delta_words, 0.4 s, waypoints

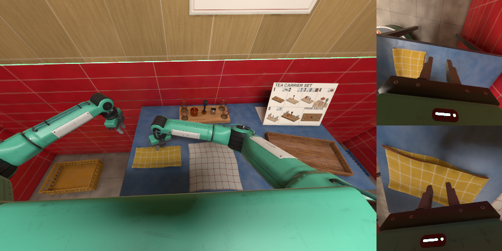R -166 684 351, -15 99 -8, 87 17 46, 30. L -385 597 425, 1 100 1, -5 -1 100, 30. Base. Camera 751, 0 80 60, 100 0 0

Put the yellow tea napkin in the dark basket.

R left 32 down 3 near 34 tipaway 2 cw 25 tipright 9 L right 0 B500500500
